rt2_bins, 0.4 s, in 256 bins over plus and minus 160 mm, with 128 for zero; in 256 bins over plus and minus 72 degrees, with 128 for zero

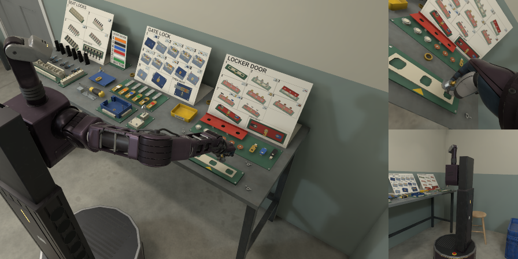R 394 -523 881, 0 0 -100, 99 -15 0, 5, tips 13 27 104, 13 51 105, 6 38 52, -9 35 47, -18 35 43. Base. Camera -366 -857 1803, 62 38 -68, 52 -85 0

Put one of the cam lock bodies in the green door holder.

0 129 105 105 128 128 134 255 128 128 128 128 128 128 128 128 128 128 128 128 128 128 128 128 128 128
